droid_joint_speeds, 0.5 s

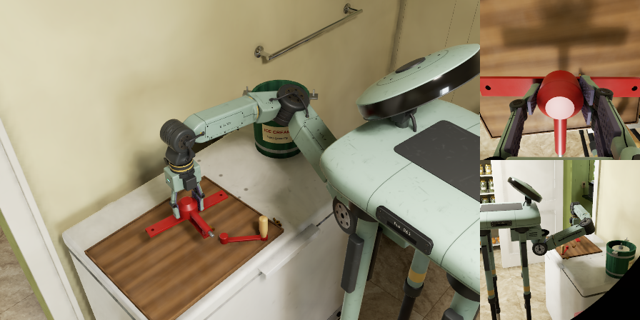R joints 12 111 -78 103 -67 95 95, 568 323 122, 0 1 -100, -1 -100 -1, 56. Torso joints 612. Base. Camera -339 749 1067, 65 -44 -62, -59 -81 -4

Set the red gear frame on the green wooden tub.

[0.62, 0.06, 0.30, 0.06, 0.15, 0.21, 0.00, 0.61, 0.001, 0.000, 0.000, 0.000]
